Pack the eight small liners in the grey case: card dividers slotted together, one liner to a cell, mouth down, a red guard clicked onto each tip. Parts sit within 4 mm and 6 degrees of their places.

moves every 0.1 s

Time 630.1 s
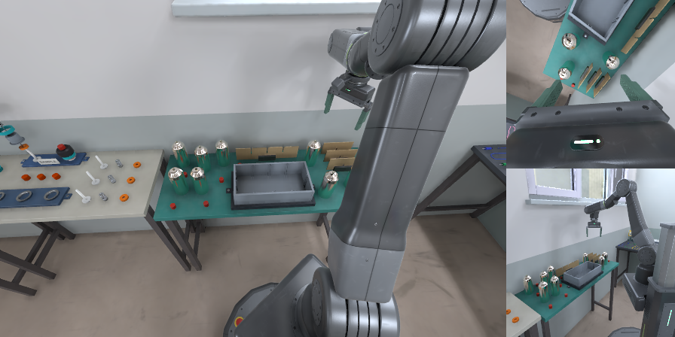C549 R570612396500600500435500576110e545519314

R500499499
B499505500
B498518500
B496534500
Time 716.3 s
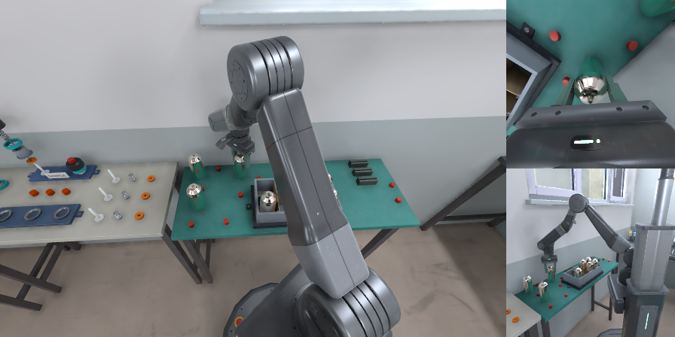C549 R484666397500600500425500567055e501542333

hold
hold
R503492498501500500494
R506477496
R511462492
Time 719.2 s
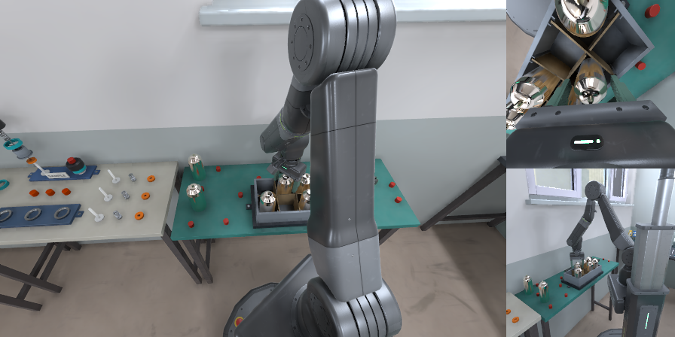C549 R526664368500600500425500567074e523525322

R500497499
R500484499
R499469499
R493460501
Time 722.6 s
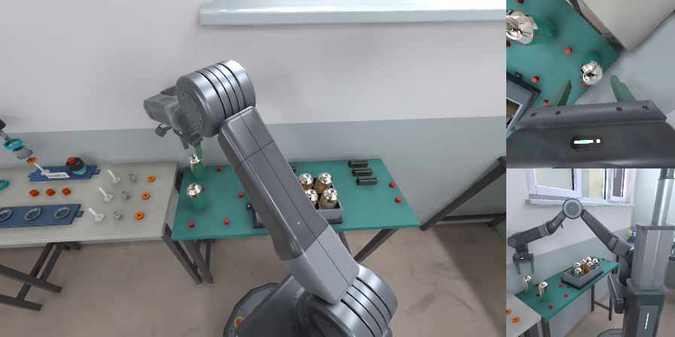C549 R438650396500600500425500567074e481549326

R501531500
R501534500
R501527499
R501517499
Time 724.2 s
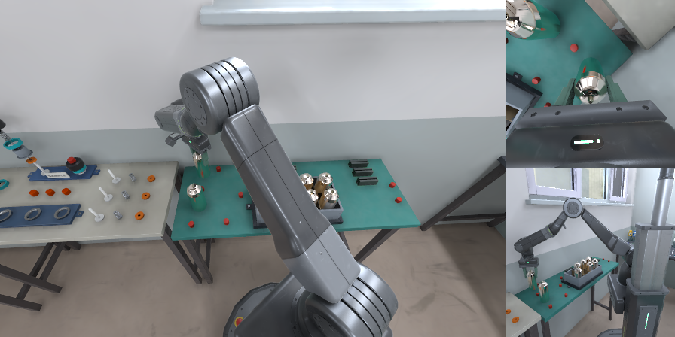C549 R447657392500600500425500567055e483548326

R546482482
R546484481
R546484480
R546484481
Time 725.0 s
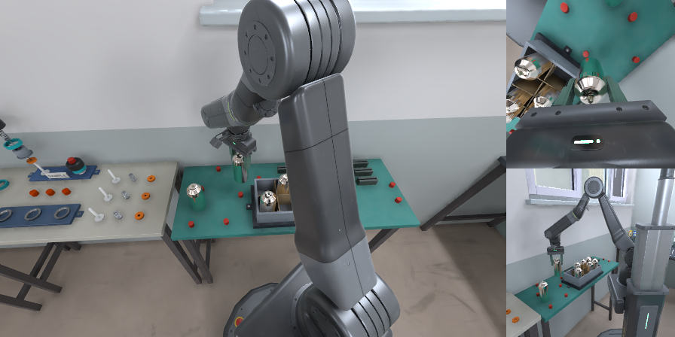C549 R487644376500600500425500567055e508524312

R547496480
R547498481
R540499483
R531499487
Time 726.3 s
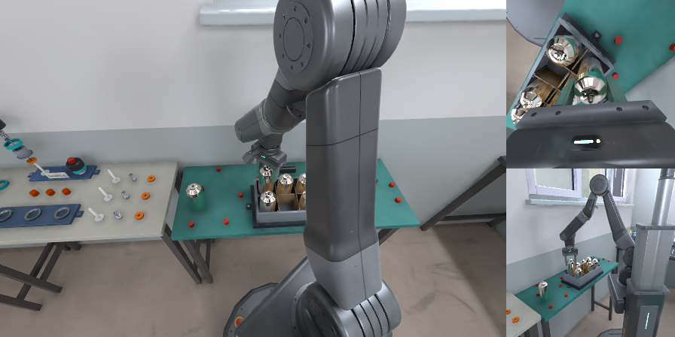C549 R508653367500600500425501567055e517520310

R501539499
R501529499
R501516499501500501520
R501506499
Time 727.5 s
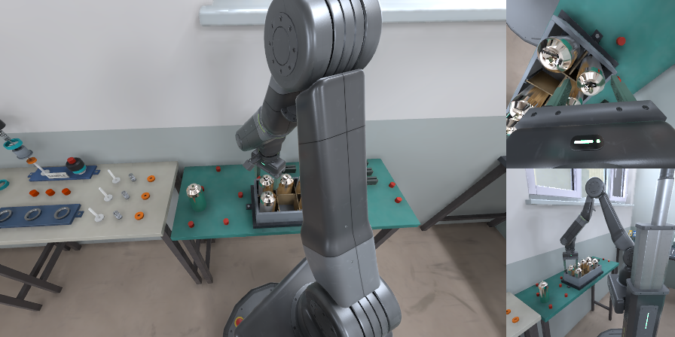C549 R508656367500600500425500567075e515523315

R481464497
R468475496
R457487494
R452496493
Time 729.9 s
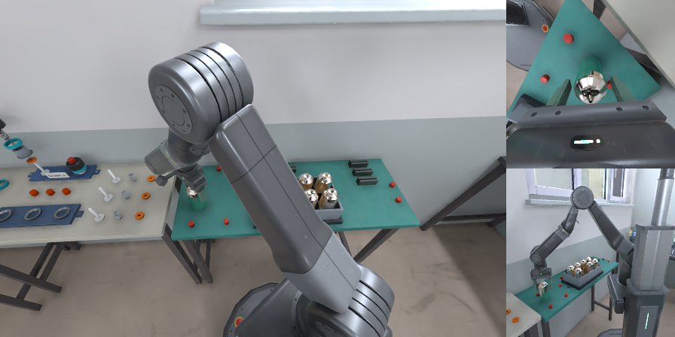C549 R444666359500600500425500567075e481537309

hold
R501499500500500500476
hold
hold
hold
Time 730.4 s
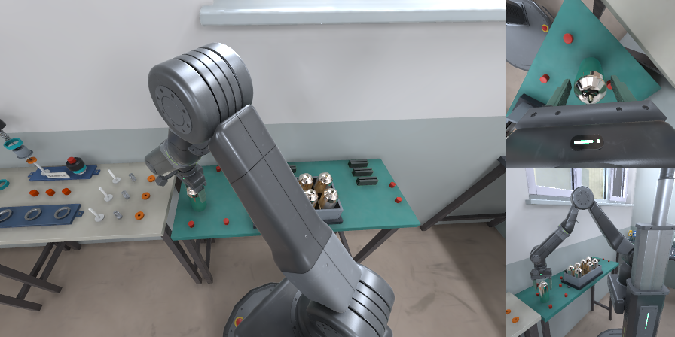C549 R444666359500600500425500566064e480537310

hold
hold
R502497499
R507486499500500500493
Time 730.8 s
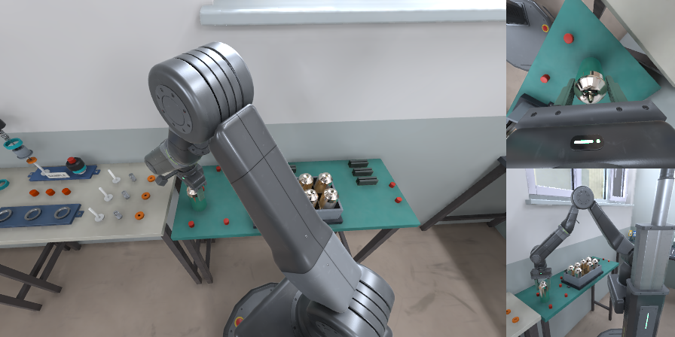C549 R445665359500600500425500566056e481537309

R515474498500500500504
R529467497
R540467496
R544468496
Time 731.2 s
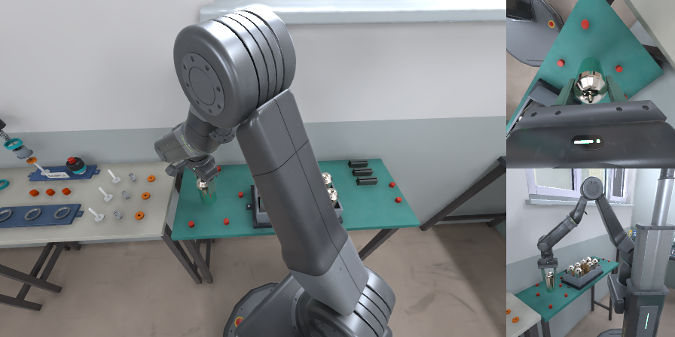C549 R456653358500600500425500566055e492527305

R544468495
R545468495
R545468495
R545468495
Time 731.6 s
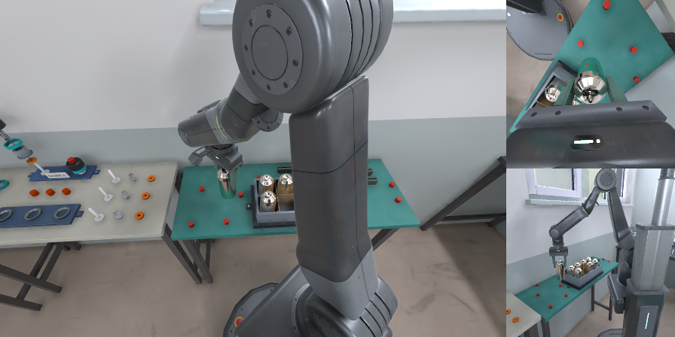C549 R477637355500600500425500566055e508517296

R545469495
R547475496
R550482495
R553489495
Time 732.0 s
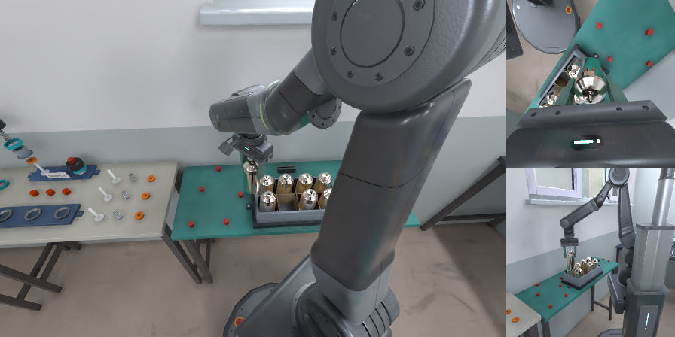C549 R498627353500600500425500566055e523510287

R554494494
R554499494
R552505495
R543519496
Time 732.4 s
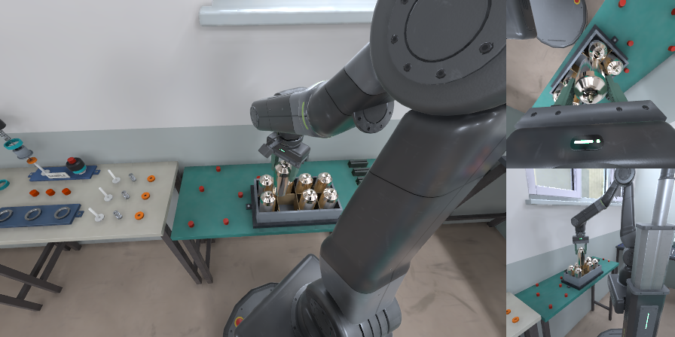C549 R521629351500600500425500567055e531508282

R532532497
R517536499
R505532499
R501519499
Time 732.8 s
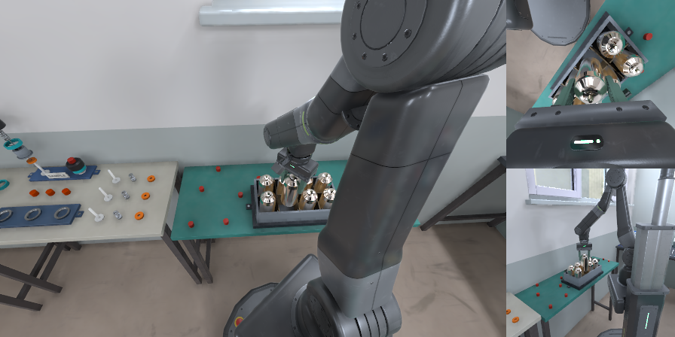C549 R527643350500600500425500566055e530511292

hold
hold
R500499499
hold
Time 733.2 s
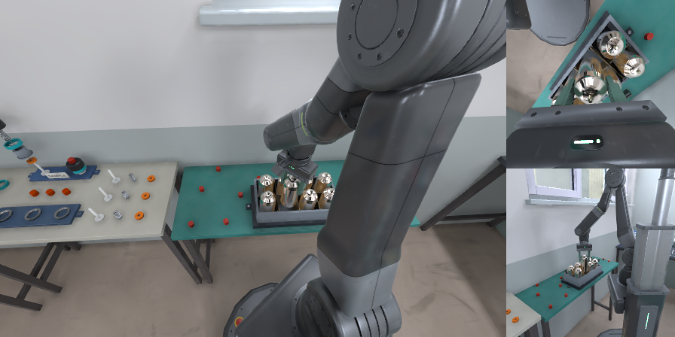C549 R527644350500600500425500566055e529511294

hold
R500500499
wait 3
R501515499
R501531500
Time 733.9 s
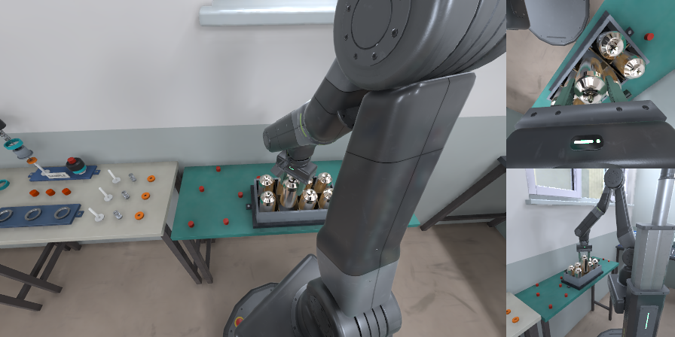C549 R527647350500600500425500566055e528512297

R501539500
R501539500
R501529499
R501516499500500501519
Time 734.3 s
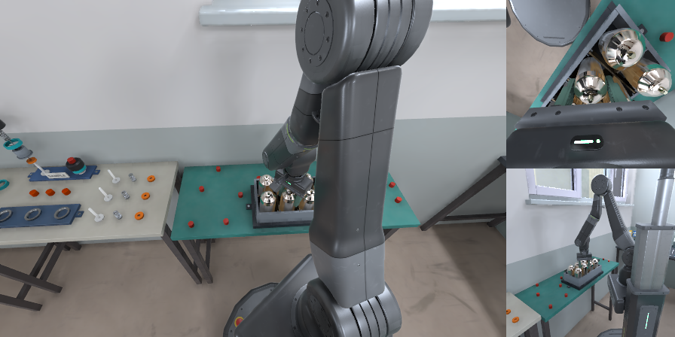C549 R527663350500600500425500566055e523520312

hold
hold
R500500499
hold
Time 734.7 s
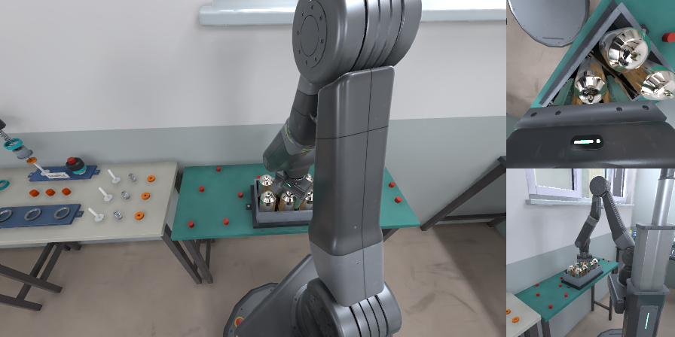C549 R527664350500600500425500567059e523521314

hold
R501497500
R501485500
R500471500
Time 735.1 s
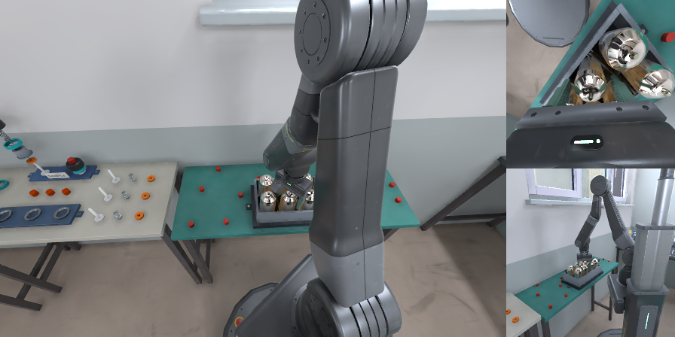C549 R527662350500600500425500566074e524519311

R500459499
R497455498500500500462
R482462496
R465474493
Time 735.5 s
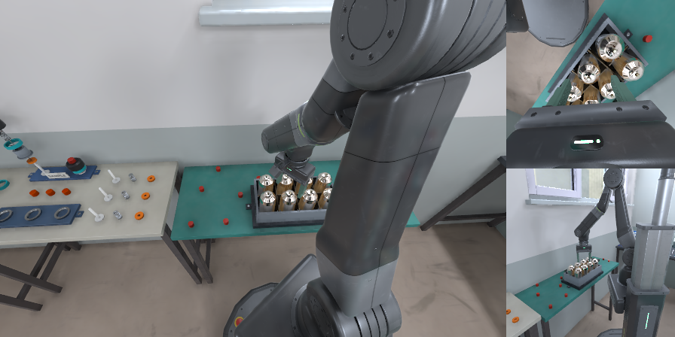C549 R524644350499600500425500567074e528512294

R455487491
R452498491500500500500
R453508492
R454516492
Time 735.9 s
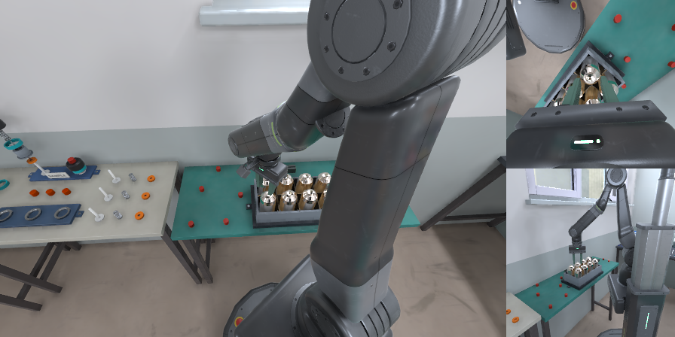C549 R506641347501600500425500567036e521512290

R455520492
R456523492
R463531493
R470539494
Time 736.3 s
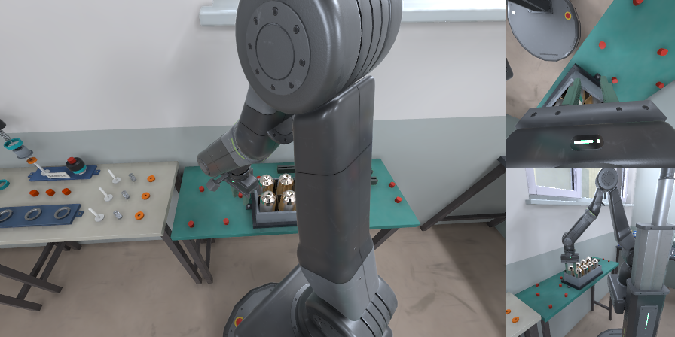C549 R484652343501600500425501566036e507517297

R474543495
R476542495
R480535496
R485527497
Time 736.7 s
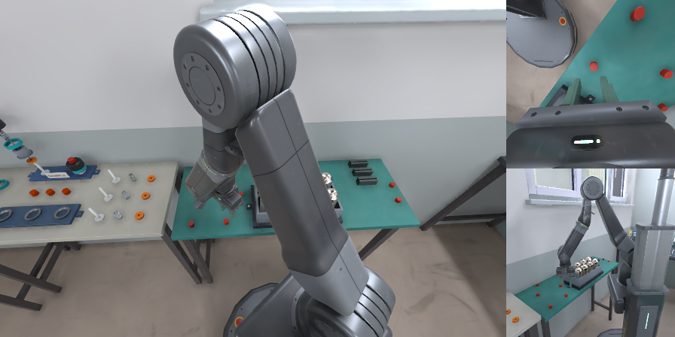C549 R474670341501600500425501567036e491528305

R493514498
R499504499
hold
hold
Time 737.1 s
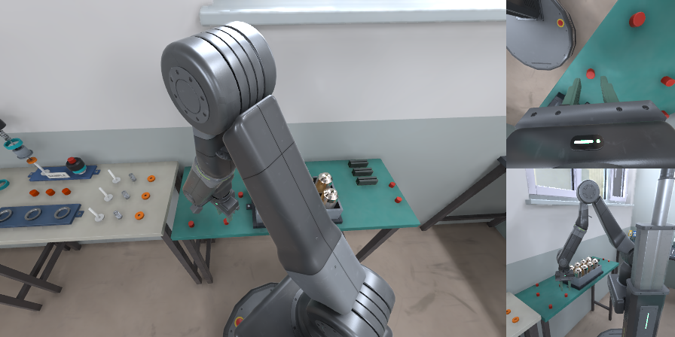C549 R471674341500600500425500567036e487531306

hold
hold
hold
R502499500
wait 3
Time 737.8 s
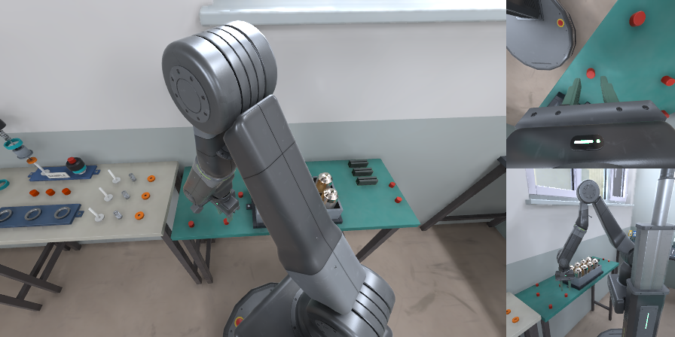C549 R472674341500600500425500567036e487531307

R500513500
R500525500
R501526500
R501520500
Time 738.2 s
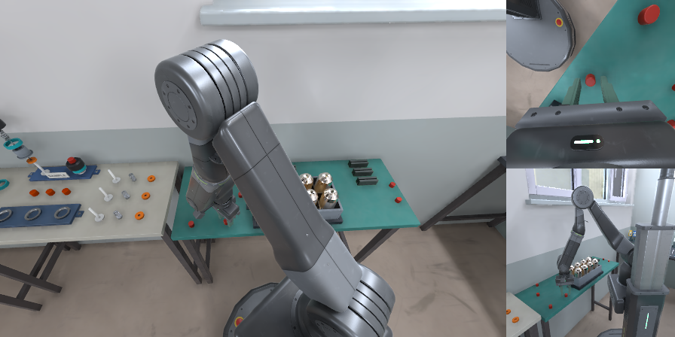C549 R471684341500600500425500567036e482537311

R501510500
hold
hold
R501500500500500500464
hold
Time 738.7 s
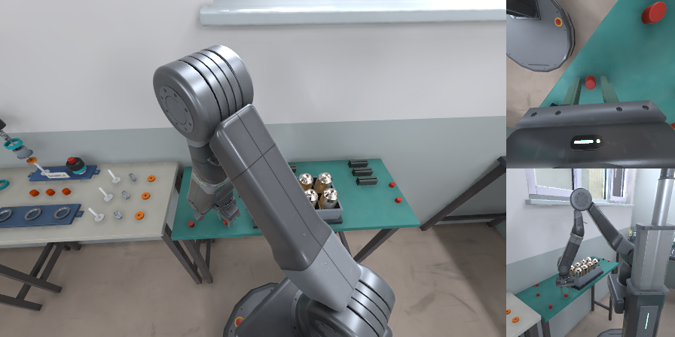C549 R471685341500600500425500567036e480539312

hold
R501499499
hold
hold
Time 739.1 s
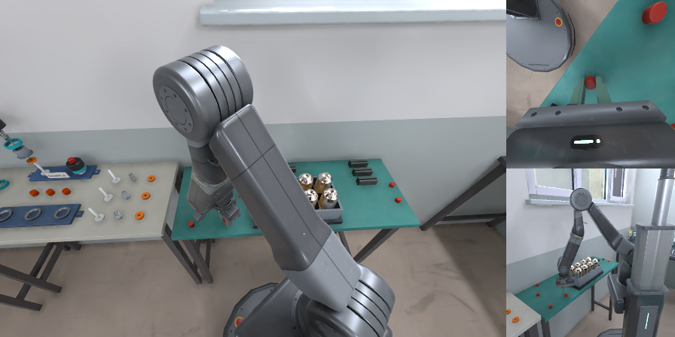C549 R471685341500600500425500567019e480539312

R501497500
R503486501
R506473501
R510462501
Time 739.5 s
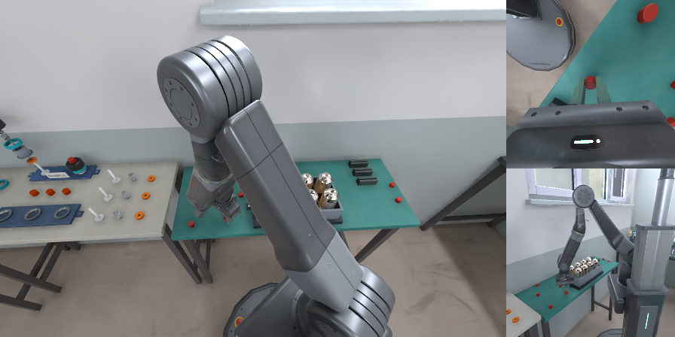C549 R472679341500600500425500566019e485534309

R513456502
R514453503
R514453503
R517455503
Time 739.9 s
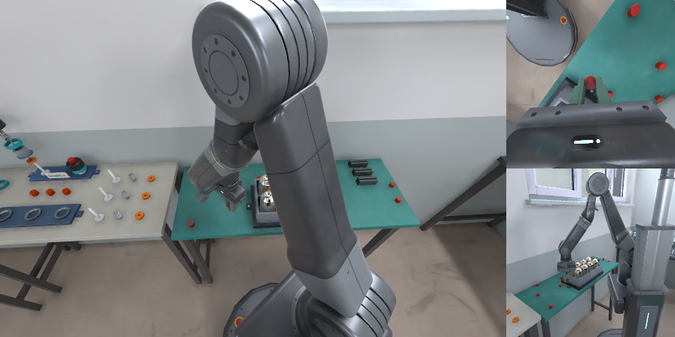C549 R478659342500600500425500567019e500521300

R521459504
R531471507
R541484509
R547494510
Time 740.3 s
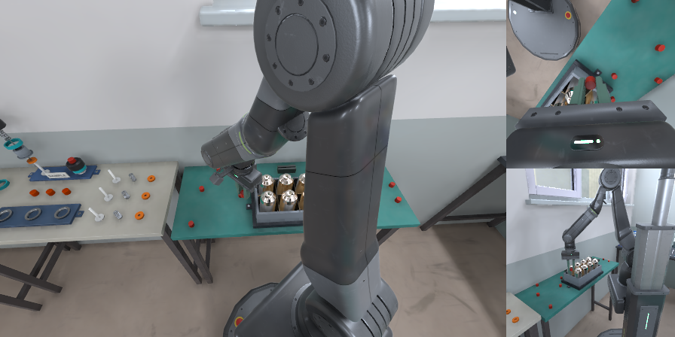C549 R491646345500600500425500567019e514514293

R547499510
R540501508
R530501506
R516500504
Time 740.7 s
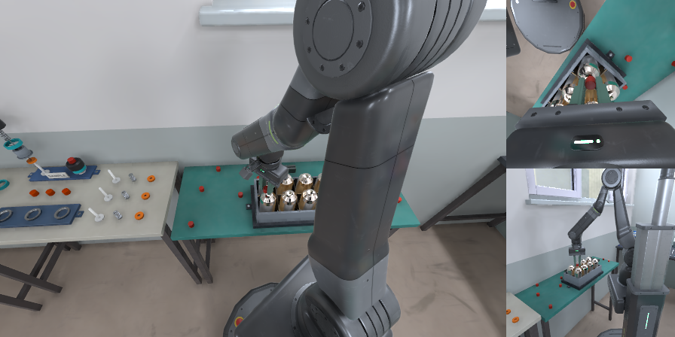C549 R508646349500600500425500567019e521513295

R505500501
hold
hold
hold
hold
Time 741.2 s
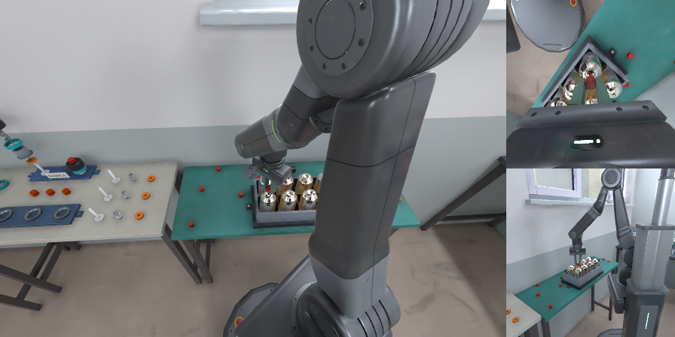C549 R509646349500600500425500567019e521513295

R501504499
R500508498
R500509498
R501508499
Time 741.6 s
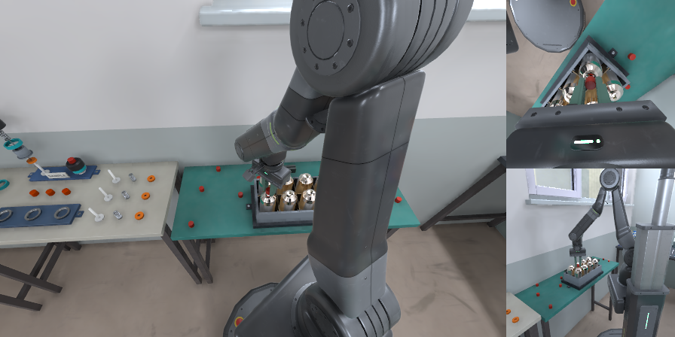C549 R509648349500600500425500567019e520514297

R501508499
R501508499
R500508500
R501511499
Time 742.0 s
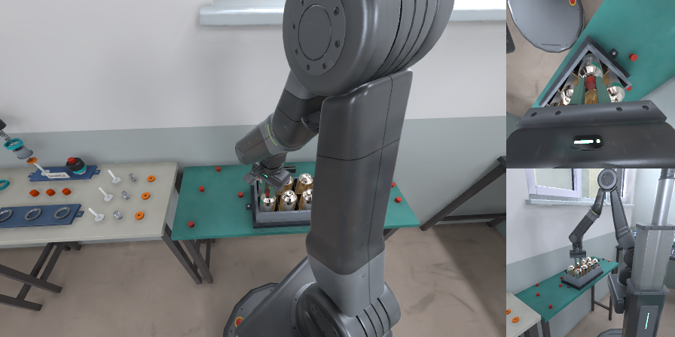C549 R509651349500600500425500566019e519515300

hold
hold
R501505499
R501501499500500500517
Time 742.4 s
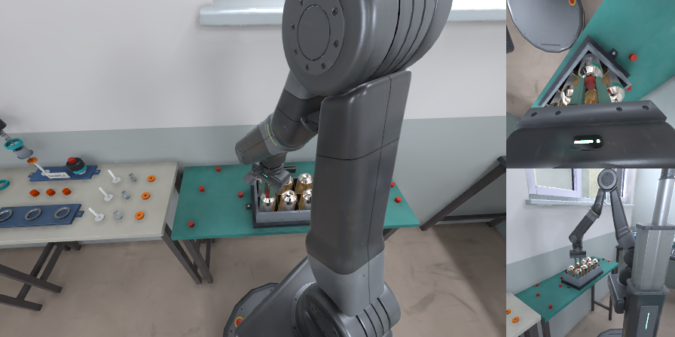C549 R509651349500600500425500566019e519515300

R501500499
hold
hold
hold
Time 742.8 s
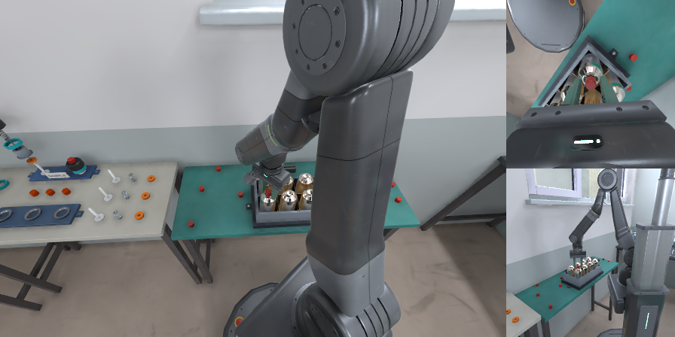C549 R509651349500600500425500566036e519515299

hold
R500497499
R499483499
R494470499
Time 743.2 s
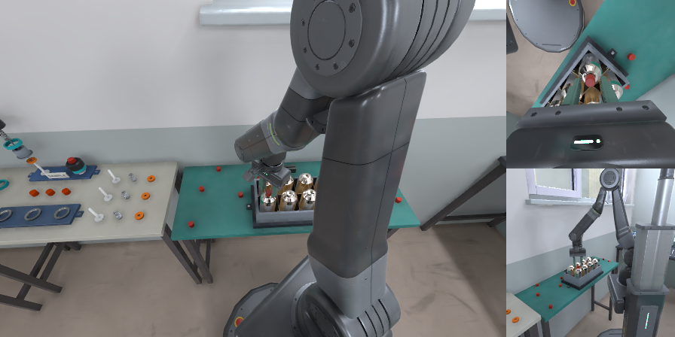C549 R508646349500600500425500567036e520514296

R477471496
R458480492
R448492491
R448504491
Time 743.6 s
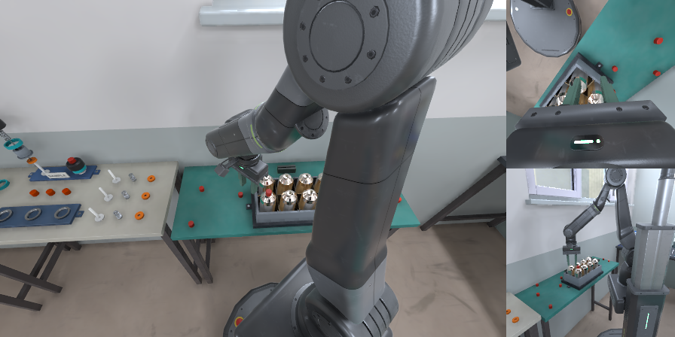C549 R490640346501600501425500566036e518512289

R451517492
R454527493
R456532493
R458533492
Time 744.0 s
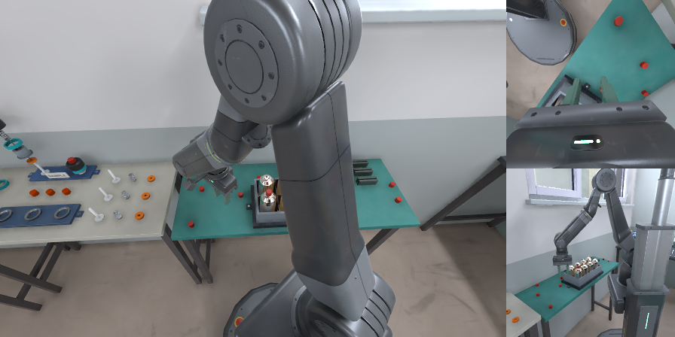C549 R469651343501600500425500567036e503518295

R458534493
R458534493
R458534493
R459533493
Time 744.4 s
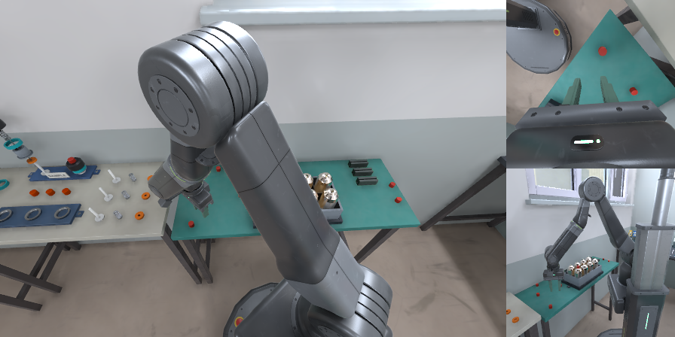C549 R450666340501600500425500567036e485529299

R464528494
R473521495
R486511497
R497503499
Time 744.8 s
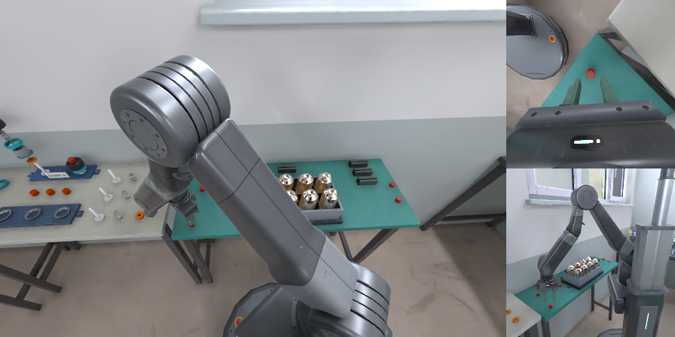C549 R440674338500600500425500567036e474538300

hold
hold
R501513501
R501526501
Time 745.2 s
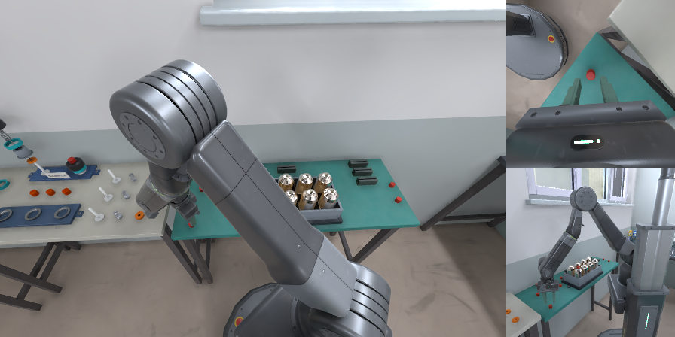C549 R440678338500600500425500566036e472539301

R501527501
R501519500
R502510499
hold
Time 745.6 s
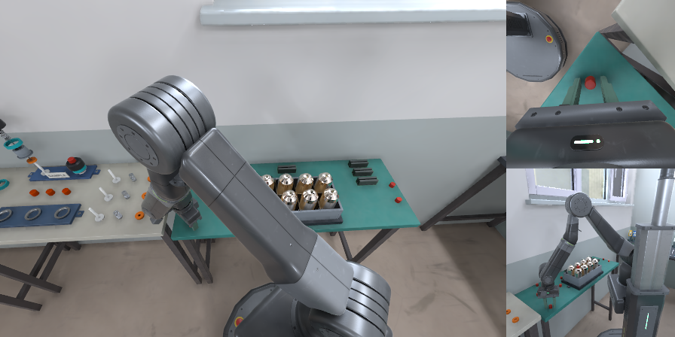C549 R440686338500600500425500566036e468545304

hold
R501499500500500500464
hold
hold
hold
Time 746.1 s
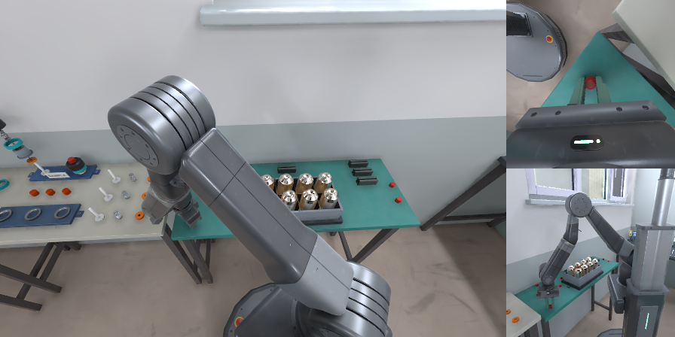C549 R440685338500600500425500566019e468545304

hold
hold
R502497500
R508486501
R516473502
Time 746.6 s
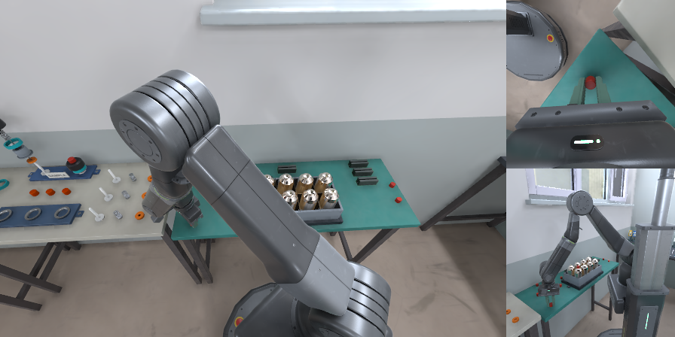C549 R442681338500600500425500566019e470543303

R530467504
R542468505
R547469506
R547469506
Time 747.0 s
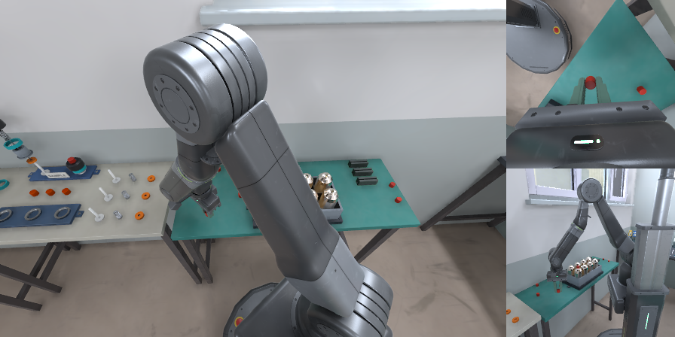C549 R460667341500600500425499566019e484530302

R547470506
R547470506
R547469507
R547469507
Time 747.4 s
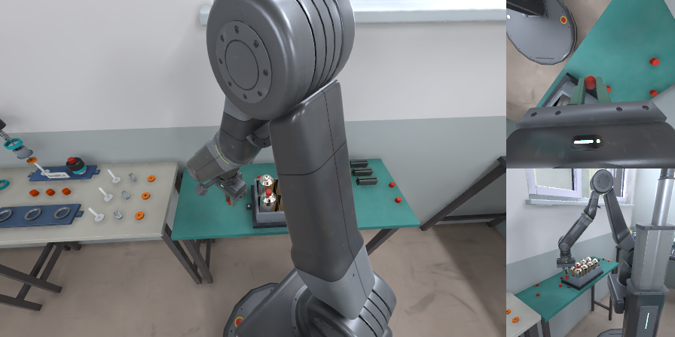C549 R480653344500600500425499566019e502519298

R548472506
R550476506
R552484507
R554491508
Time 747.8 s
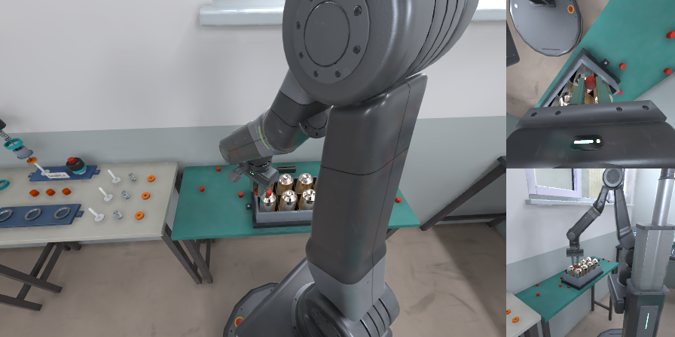C549 R499645346500600500425499566019e518513293

R555497508
R555502507
R547504507
R537504505
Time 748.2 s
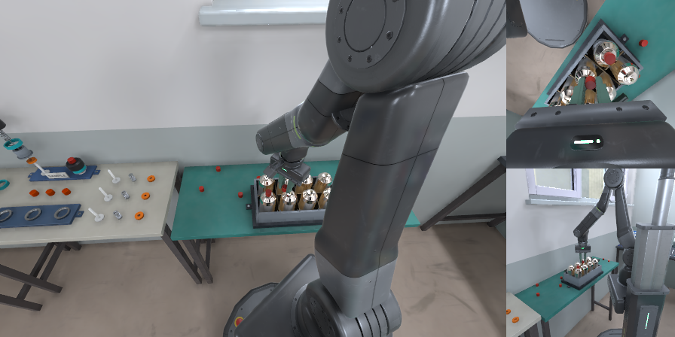C549 R522645349499600500425499567019e527512294

R521503502
hold
R500500500
hold
